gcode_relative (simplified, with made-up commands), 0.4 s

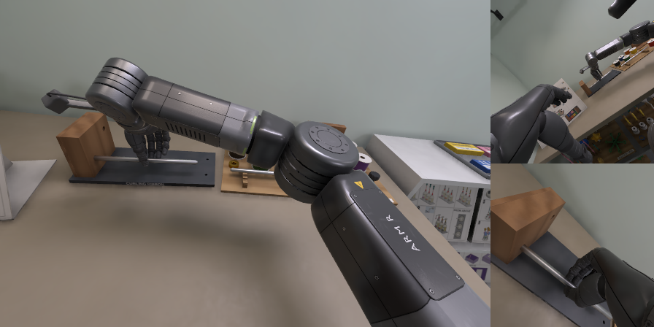R 697 -11 856, -1 -1 -100, 98 -20 0, 7, tips 14 36 124, 21 59 125, 5 58 125, -13 55 122, -28 55 109. L 200 331 1066, 45 -21 -87, -79 37 -50, 96, tips 15 12 123, 21 -106 124, 4 -106 125, -13 -107 122, -28 -104 102. Base. Head -24 20. Camera 241 -36 1171, 71 -39 -59, -39 -91 13

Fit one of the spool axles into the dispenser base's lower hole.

T1 G91 G1 X5.4 Y18.8 Z-0.1 A0.0 B0.0 C0.0 S0.0
